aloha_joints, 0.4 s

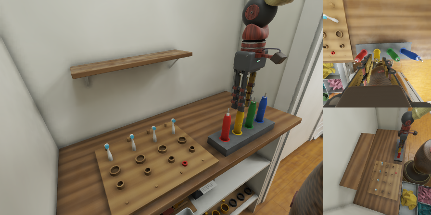R joints 2 -13 29 114 0 49 8, 425 -16 164, -1 0 -100, -18 -98 0, 33. Torso joints 183. Base. Camera 220 510 432, 70 -54 -47, -64 -76 -7
[0.042, -0.219, 0.514, 1.995, 0.000, 0.857, 0.141, 0.25, 0.183, 0.000, 0.000, 0.000]

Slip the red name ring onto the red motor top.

[0.013, -0.262, 0.450, 1.974, 0.006, 0.987, 0.159, 0.19, 0.183, 0.000, 0.000, 0.000]
